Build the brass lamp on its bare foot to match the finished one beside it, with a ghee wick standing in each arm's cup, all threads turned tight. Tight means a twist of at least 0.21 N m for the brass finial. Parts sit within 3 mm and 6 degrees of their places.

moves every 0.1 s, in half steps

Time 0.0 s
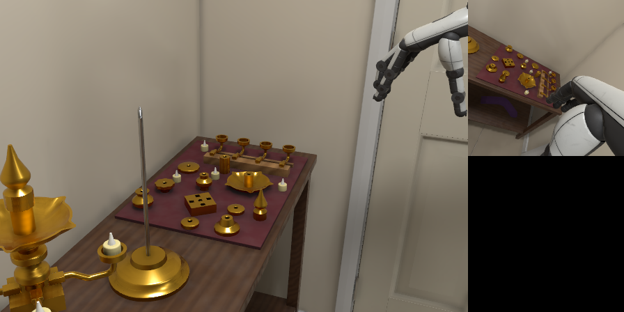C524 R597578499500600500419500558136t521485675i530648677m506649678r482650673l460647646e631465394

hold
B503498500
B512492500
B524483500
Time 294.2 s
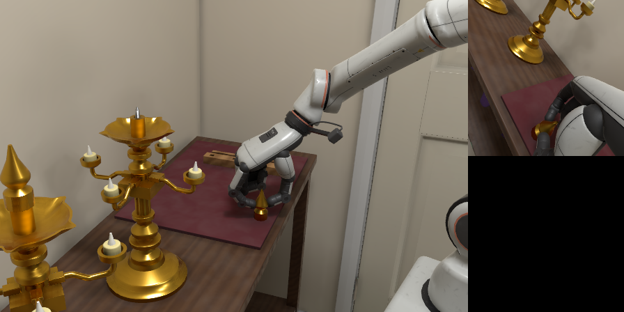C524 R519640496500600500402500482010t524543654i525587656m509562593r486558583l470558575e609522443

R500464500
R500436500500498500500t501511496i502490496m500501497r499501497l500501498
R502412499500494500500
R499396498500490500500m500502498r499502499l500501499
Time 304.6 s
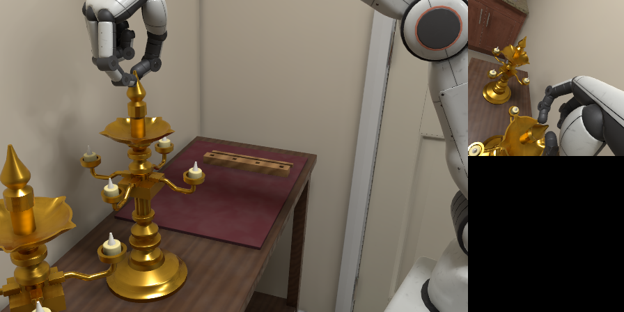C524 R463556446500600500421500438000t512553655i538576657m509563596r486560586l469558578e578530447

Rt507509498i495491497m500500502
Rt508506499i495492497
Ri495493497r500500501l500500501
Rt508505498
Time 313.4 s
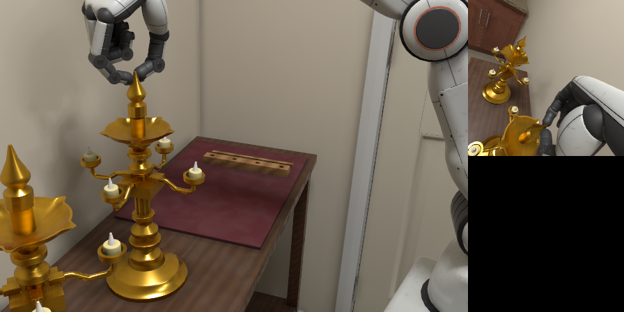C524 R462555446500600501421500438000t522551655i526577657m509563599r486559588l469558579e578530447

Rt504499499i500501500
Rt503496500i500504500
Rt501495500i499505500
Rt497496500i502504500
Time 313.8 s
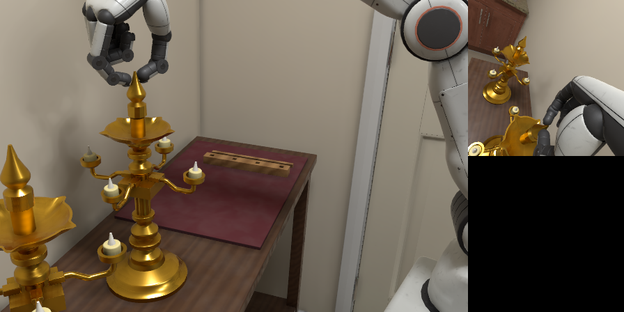C524 R463556446500600500421500438004t525547655i526581657m509563599r486559588l469558579e578530447

Rt492499500i507500500
Rt488504500i511496500
Rt489506500i510495500
Rt494507499i504494499
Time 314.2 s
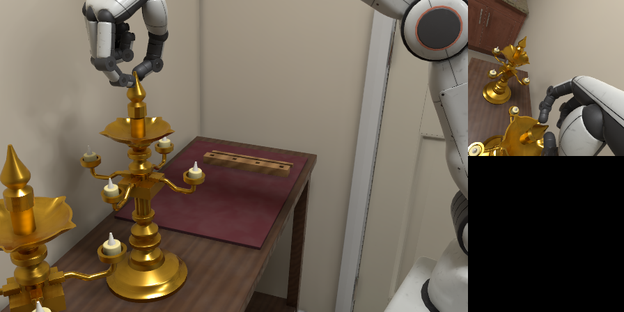C524 R463556446500600500421500438000t512551655i538578657m509563599r486559588l469558579e578530447

Rt501508499i498493498
Rt506509498i494491497
Rt508506499i495493497
hold
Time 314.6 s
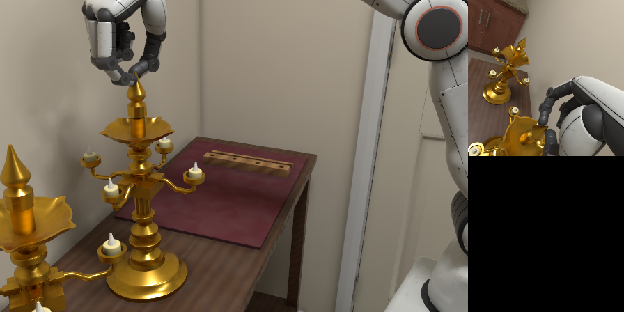C524 R463555446500600501421500438000t513555655i535575658m509563599r486559588l469558579e578530447

Rt508504498i496494496
Rt509504498i496494496
R505502502t509504497i495494496
Rt510504497
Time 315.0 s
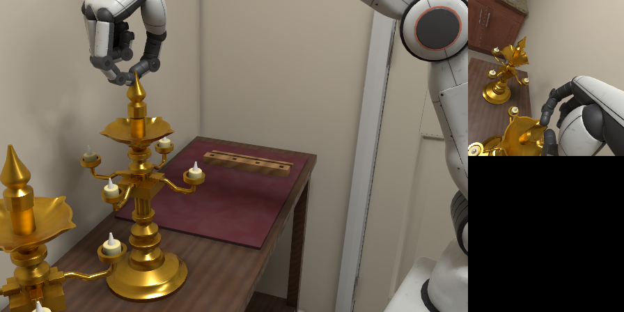C524 R463555446500600501421500438000t515554655i531576657m509563599r486559588l469558579e578530447

Rt511504497i496494496
Rt512505496i497494496
hold
Rt506499500i498501500
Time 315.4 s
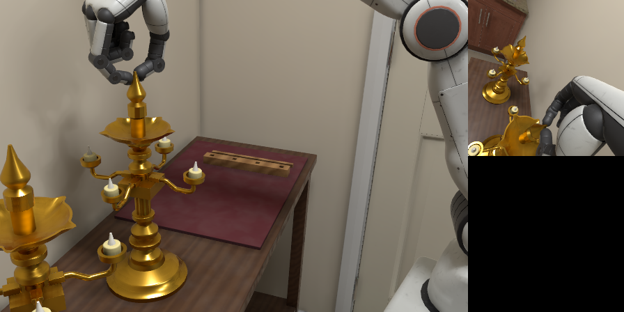C524 R463555446500600501421500438000t523551655i526578657m509563599r486559588l469558579e578530447

Rt503496500i499503500
Rt502494500i499505499
Rt499495500i500504500
Rt494498500i505502500
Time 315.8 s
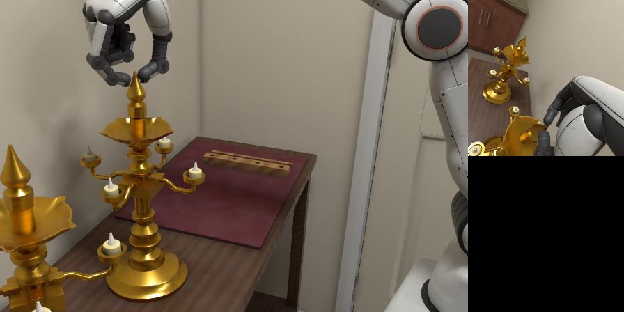C524 R463556446500600500421500438005t524546655i526582657m509563599r486559588l469558579e578530447

Rt489503500i510498500
Rt488506500i511495500
Rt492507500i507494500
Rt499507500i501493499
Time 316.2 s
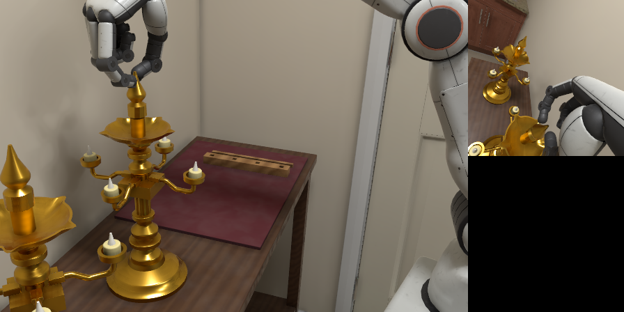C524 R463556446500600501421500438000t512552655i538577657m509563599r486559588l469558579e578530447

Rt505508498i496491497
Rt507509498i494491497
Rt507505499
Rt508504498i495493496
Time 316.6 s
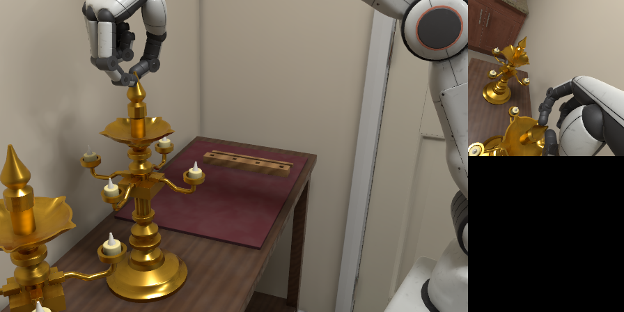C524 R463556446500600500421500438000t513555655i535575658m509563599r486559588l469558579e578530447

Rt509504497i496494495
Rt509504497i495494495
Rt510505496i495494495
Rt511505497i495494496
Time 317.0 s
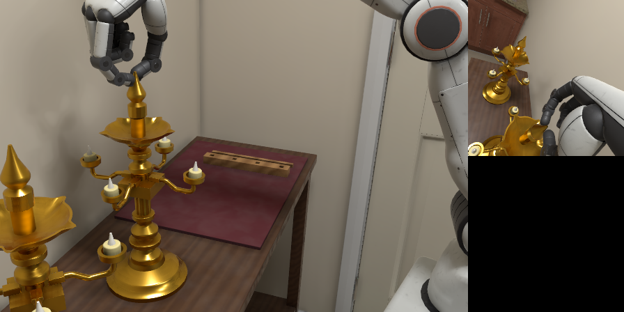C524 R463556446500600501421500438000t516552655i530577658m509563599r486559588l469558579e578530447

Rt511506496i496493496
Rt510507496
Rt508508496
Rt504498500i500501500
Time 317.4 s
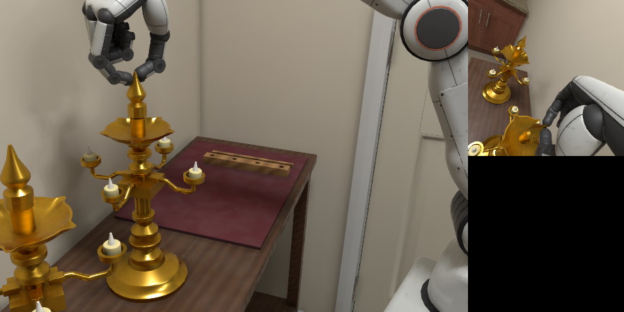C524 R463556446500600501421500438000t523551655i526578658m509563599r486559588l469558579e578530447

Rt503495500i500504500
Rt501494500i499505499
Rt496496500i503504500
Rt490501500i508500500
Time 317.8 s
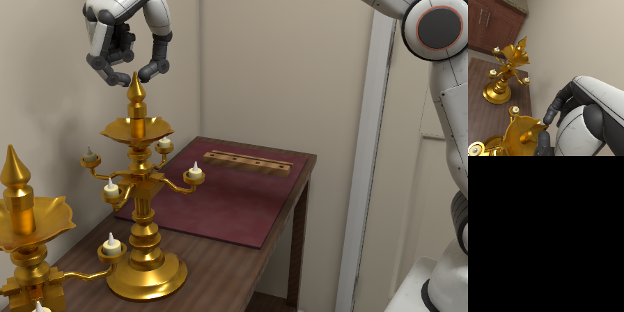C524 R463556446500600500421500438006t523546655i527582657m509563599r486559588l469558579e578530447

Rt487505500i511496500
Rt489506500i509494500
Rt496507499i503493499
Rt504508499i498492498
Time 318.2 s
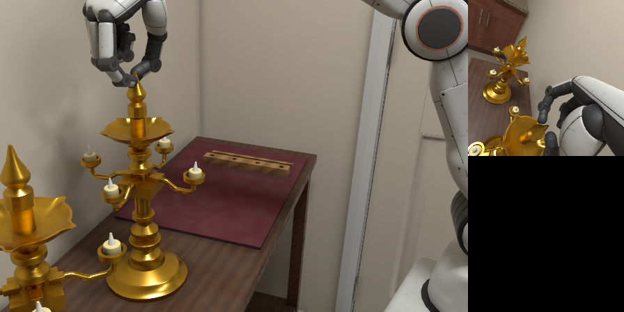C524 R463556446500600501421500438000t511553655i537575657m509563599r486559588l469558579e578530447

Rt507509498i494491497
Rt508506499i495493497
Ri495493496
Rt508505498i496493496
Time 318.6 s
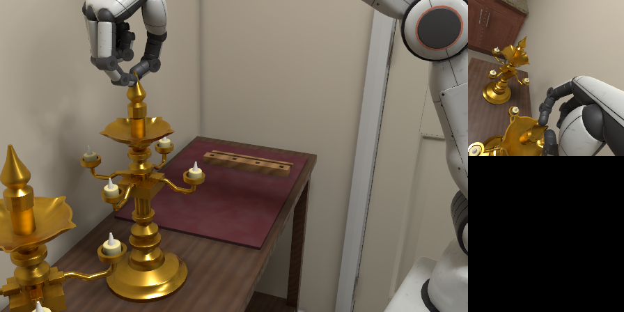C524 R463556446500600500421500438000t514554656i535575658m509563599r486559588l469558579e578530447

Rt509505497i496493495
Rt510505496i495494495
Rt511505496i495494495
Rt511506496i495493495
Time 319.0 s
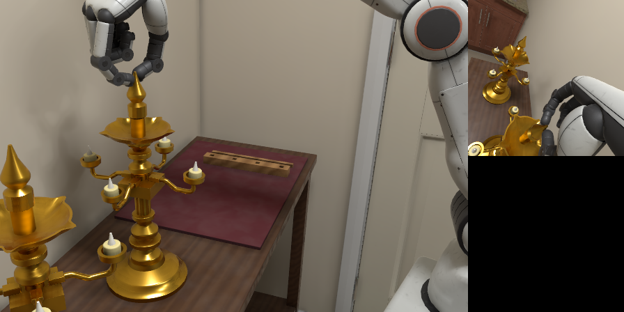C524 R463556446500600501421500438000t519551655i530578658m509563599r486559588l469558579e578530447

Rt509507496
Rt507508496i499492496
Rt503499499i499500499
Rt503497499i499503499
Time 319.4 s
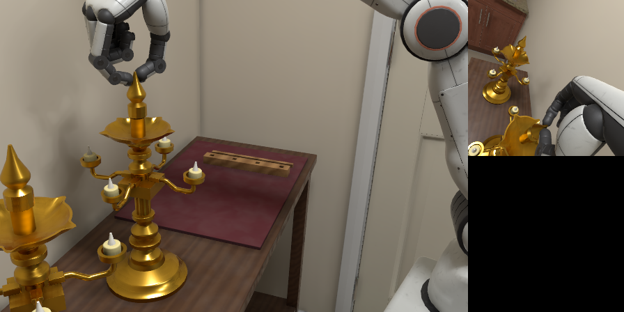C524 R463556446500600501421500438000t524550655i526578657m509563599r486559588l469558579e578530447

Rt502495500i499505500
Rt498496500i501504500
Rt493499500i506501500
Rt488503500i510497500
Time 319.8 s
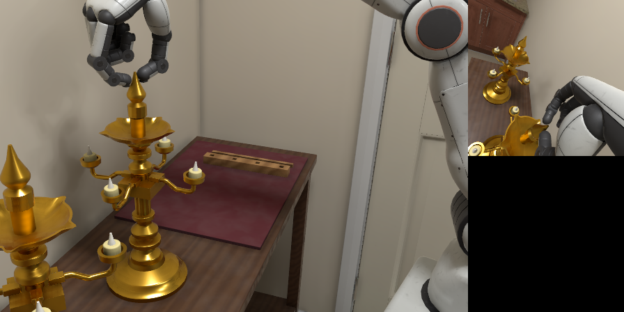C524 R463556446500600500421500438005t521546655i530582657m509563599r486559588l469558579e578530447

Rt488506500i511495500
Rt493506500i506494500
Rt501507499i500493498
Rt506508498i495491497
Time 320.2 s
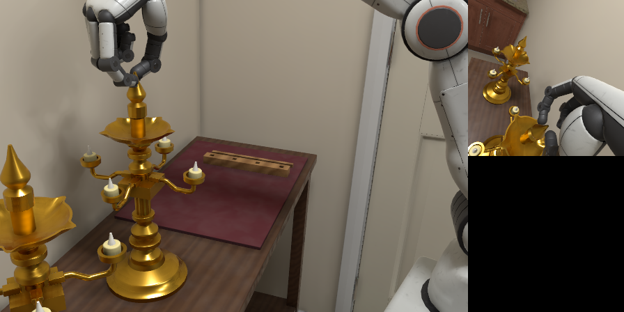C524 R463556446500600500421500438000t513554654i537575657m509563599r486559588l469558579e578530447

Rt507509498i494491496
Rt507505499i495493497
Ri495494496
Rt508505498
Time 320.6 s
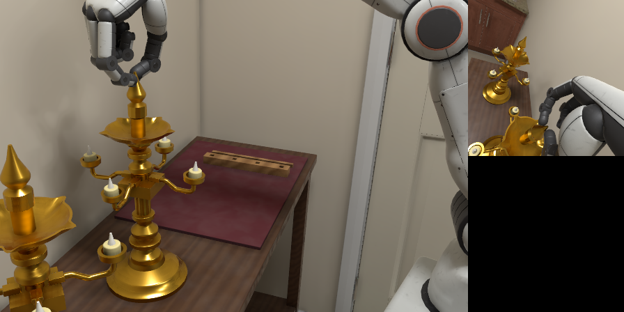C524 R463556446500600500421500438000t514554655i534575658m509563599r486559588l469558579e578530447

Rt509505497i495494495
Rt510505496i495494495
Rt511505496i495494495
R504502500t511506496
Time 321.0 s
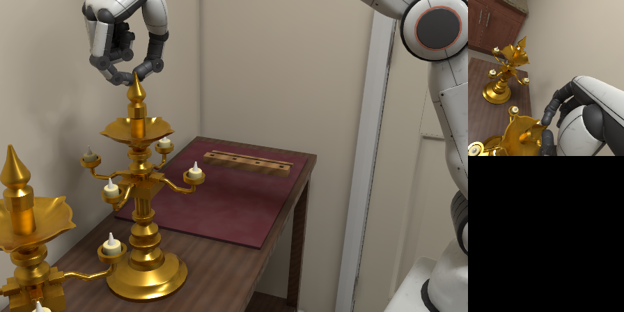C524 R463556446500600501421500438000t520551655i528577657m509563599r486559588l469558579e578530447

Ri499493496
Ri500493497
Rt503498500i499502500
Rt503495500i499505500
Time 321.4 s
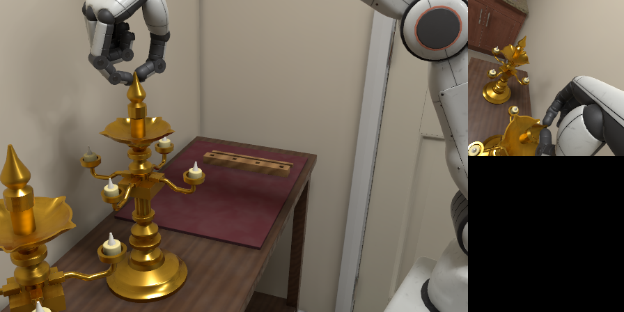C524 R463556446500600501421500438000t524550655i526578657m509563599r486559588l469558579e578530447

Rt501495500
Rt495497500i503503500
Rt490501500i509499500
Rt488505500i512495500
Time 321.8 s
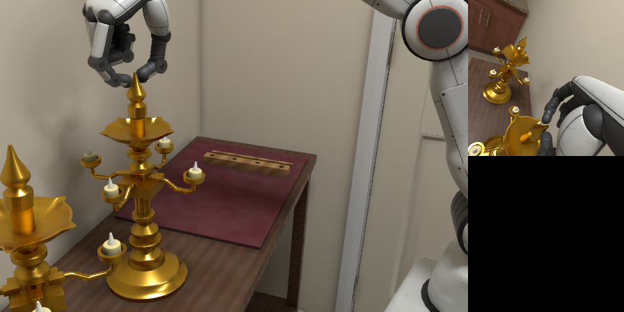C524 R463556446500600501421500438004t518547655i532581657m509563599r486559588l469558579e578530447

Rt491506500i508494500
Rt498507499i502493499
Rt504508499i496492498
Rt507509498i494491497
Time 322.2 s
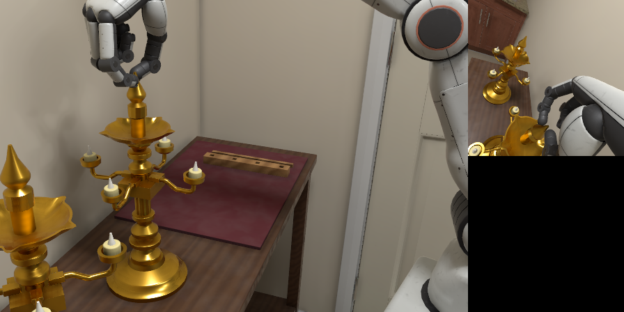C524 R463556446500600500421500438000t513554655i537574657m509563599r486559588l469558579e578530447

Rt507506499i495493497
Rt508505498
Ri496494495
Rt509505497i495494495
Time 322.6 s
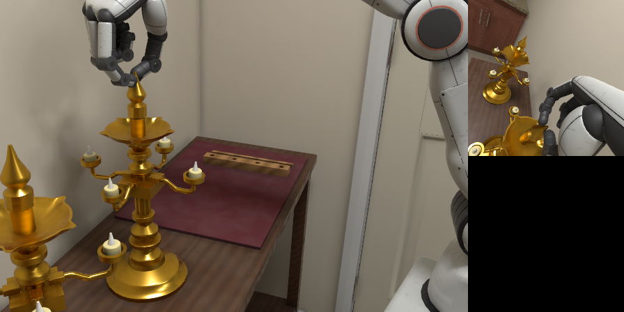C524 R463556446500600501421500438000t515553656i535576658m509563599r486559588l469558579e578530447

Rt510506496i495494495
Rt510506496i495494495
Rt510507496i496493496
Rt509508496i497493496
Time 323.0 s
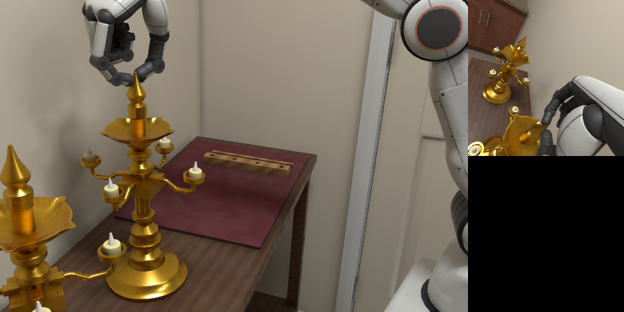C524 R463556446500600501421500438000t521550656i528578658m509563599r486559588l469558579e578530447

hold
Rt504507496i500493496
Rt503502498i500498498
Rt503496499i499504499
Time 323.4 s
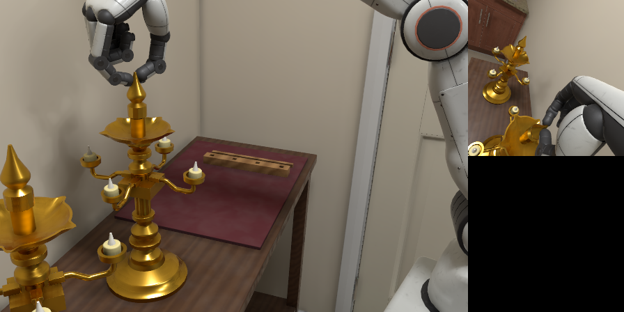C524 R463556446500600501421500438000t523550655i527578657m509563599r486559588l469558579e578530447

Rt503495500i499505500
Rt501496500
Rt499498500
Rt498499500i500501500
hold
Rt500501500i500501500m500500501
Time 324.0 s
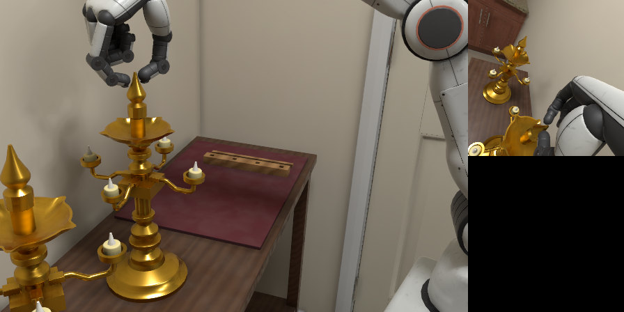C524 R463556446500600501421500438007t524545655i526583657m509563599r486559588l469558579e578530447

Rt500502500i499503500m500498506r500500503l500499502
hold
Rt500504500i500496500m500499505r500498505l501498505
Rt500506500l501498504
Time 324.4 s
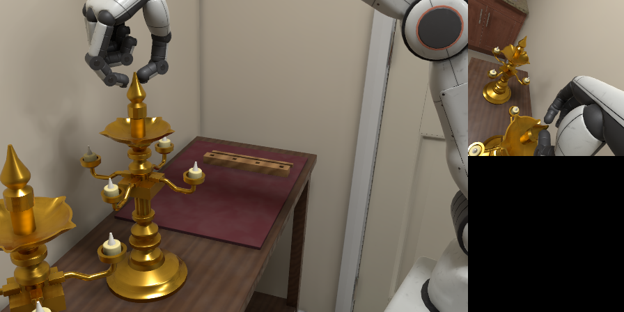C524 R463556446500600501421500438002t524548655i525583657m509561605r486558592l469556583e578530447

Ri501494500
Rt500500499i501494500
Rt500499499i501494499
Rt500501499i500499499
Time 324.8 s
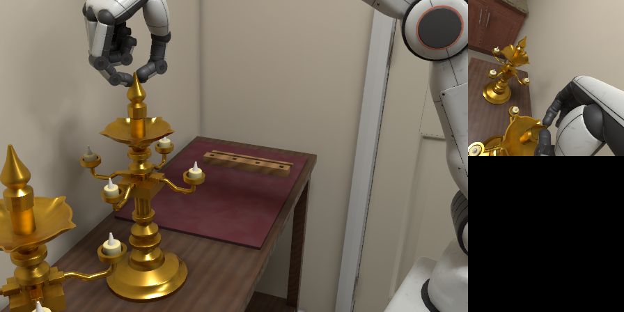C524 R463556446500600500421500438000t524549655i526577658m509561605r486557594l469555585e578530447

Rt500504499i500498498m500500498r500500498l501500498
Rt501507498i501496497m500499495r500500496l501501496
Rt501507497i501494497r500500496
Rt501508497m500500495r500500496l501501496
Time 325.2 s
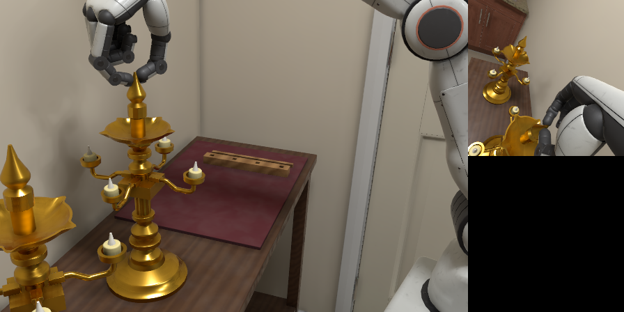C524 R463556446500600500421500438000t524550655i526578657m509561601r486557590l470556581e578530447

Ri501493496m500500495r500500496l501501496
Rr500500496
Rm500500496r500501496l500501497
Rm500500496r500501496l500501497
